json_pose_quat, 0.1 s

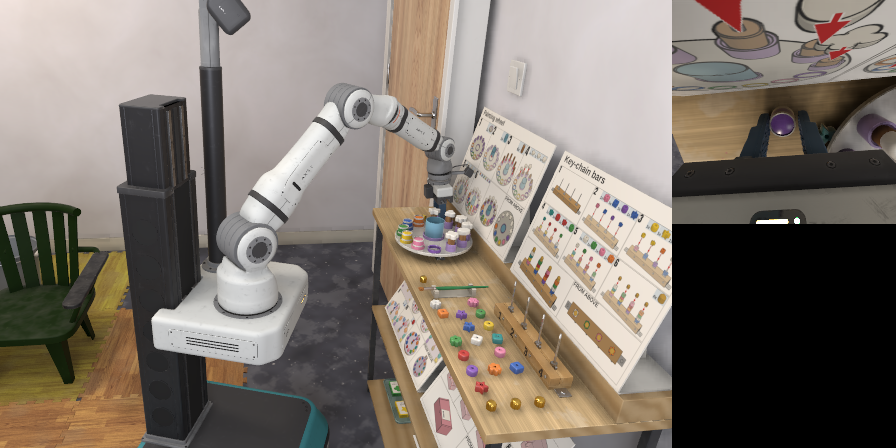R 526 481 19, 10 3 -99, 30 -95 0, 32. Base. Camera 473 -1038 655, -16 90 -41, 98 18 2
{"arm": {"position": [0.526, 0.481, 0.019], "rotation": [0.008, -0.987, -0.151, -0.052], "gripper": 0.032}, "base": [0.000, 0.000, 0.000]}

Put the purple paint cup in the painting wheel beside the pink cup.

{"arm": {"position": [0.526, 0.482, 0.019], "gripper": 0.024}}
